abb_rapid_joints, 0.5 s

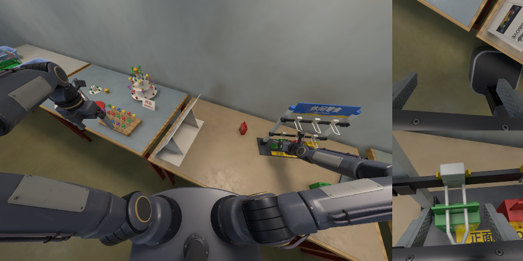R joints 79 45 35 103 -44 -6 -20, 460 -530 121, 70 -7 -71, -10 -99 0, 72. L joints 18 3 -2 93 -19 78 -17, 371 411 402, 0 0 -100, 0 -100 0, 110. Torso joints 567. Base. Head 0 54. Camera 45 -1 830, 58 0 -81, 0 -100 0
T_ROB_R: MoveAbsJ [79.2,45.0,35.5,102.6,-43.5,-6.0,-19.8], vmax, fine, tool0;
T_ROB_R: g_MoveTo 72.0;
T_ROB_L: MoveAbsJ [18.0,3.3,-2.0,92.8,-19.1,77.6,-16.9], vmax, fine, tool0;
T_ROB_L: g_MoveTo 110.0;
Set_torso [566.5];
Set_base [0.0,0.0,0.0];
Set_head [0.1,54.4];

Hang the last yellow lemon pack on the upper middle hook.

T_ROB_R: MoveAbsJ [93.5,40.6,48.1,109.3,-47.5,-1.0,-19.8], vmax, fine, tool0;
T_ROB_L: MoveAbsJ [18.0,3.2,-2.0,92.9,-19.1,77.6,-16.9], vmax, fine, tool0;
Set_base [0.0,-0.2,0.0];
Set_head [0.2,54.4];
